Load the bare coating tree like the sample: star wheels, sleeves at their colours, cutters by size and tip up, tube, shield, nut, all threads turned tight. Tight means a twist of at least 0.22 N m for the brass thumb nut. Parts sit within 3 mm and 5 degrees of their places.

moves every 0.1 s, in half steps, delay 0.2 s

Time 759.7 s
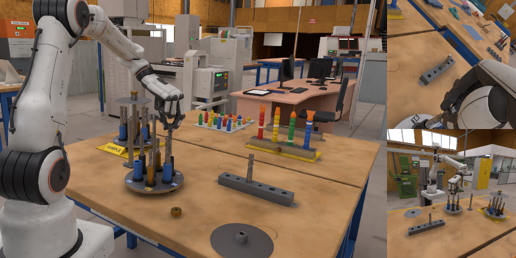C516 R482578527504600498594496467003t522553676i534575677m508579678r485561579l469560572e426490435

R502498497
hold
Rt498517494i498494498
hold
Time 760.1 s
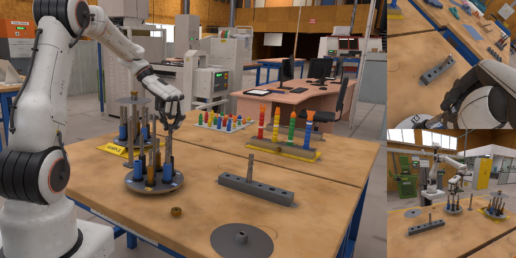C516 R482579527504600498594496467003t522553676i534575677m508579678r485561579l469560572e426490435

R501498498
R501500498
R501502498
R500506497
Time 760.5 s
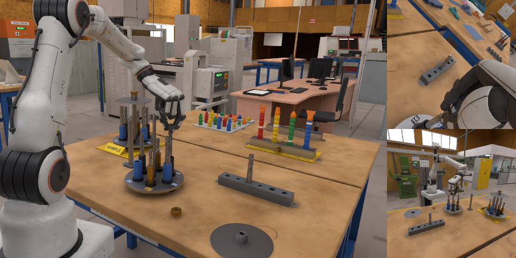C516 R482579527504600498594496467003t522553676i533575678m508579678r485561579l469560572e427490436

R500508497
R500506497
R501506498
R501506498
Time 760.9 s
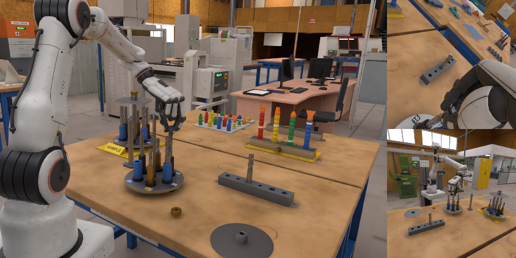C516 R482581527504600498594496467003t522553676i533575678m508579678r485561579l469560572e427490436

R500508497
R500506497
R500506497
R500506497
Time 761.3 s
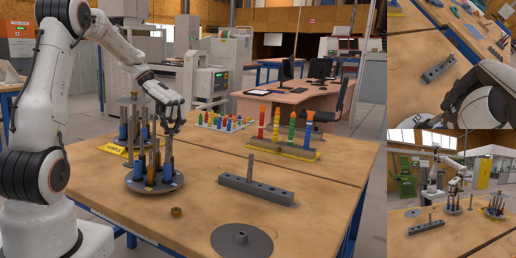C516 R482583527504600498594496467003t522553676i533575678m508579678r485561579l469560572e427490437

R500506497
R501506498
R501508498
R500508497
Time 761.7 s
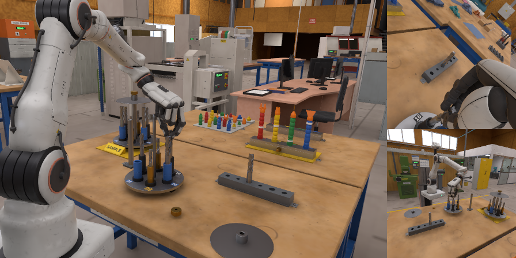C516 R482585527504600498594496467003t522553676i533575678m508579678r485561579l469560572e427491437

R500506497
R500506497
R500508497
R500508497
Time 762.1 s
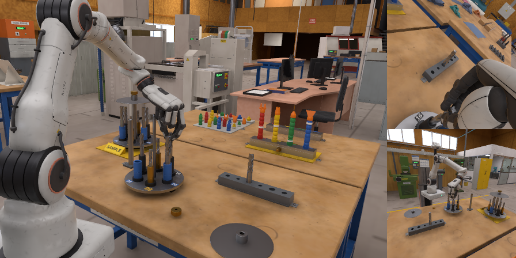C516 R482587527504600498594496467003t522553676i533575678m508579678r485561579l469560572e427491438

R501506498
R501506498
hold
hold
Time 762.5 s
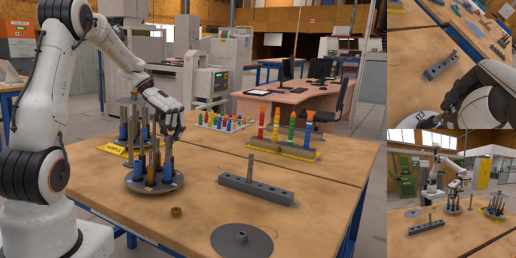C516 R482590527504600498594496467003t522553676i533575678m508579678r485561579l469560572e427491439

R500496497
Rt497517494i499494498m500487493
hold
hold
hold
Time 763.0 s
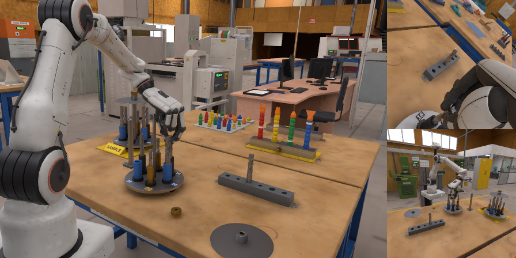C516 R482590527504600498594496467003t522553676i533575678m509579678r485561579l469560572e427491439

hold
R500498497t499509497i499498499m499493497
Rt501500500i500501500m500499500
R500496497t500499500m500501500
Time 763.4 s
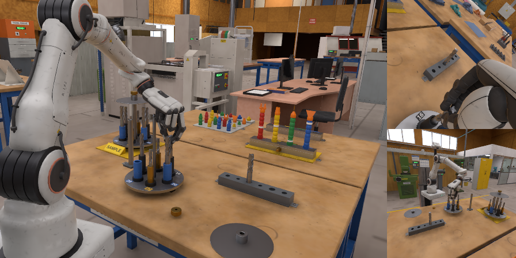C516 R482590527504600498594496467003t521553676i534574678m510579678r485561579l469560572e427491439

R500492497t500499500i500502500m500502500
R501478498t499498500i500502500m500502500
R501464498t500498500i500502500m500502500
R508458496t500492500i500511500m500508499r500498505l501498505
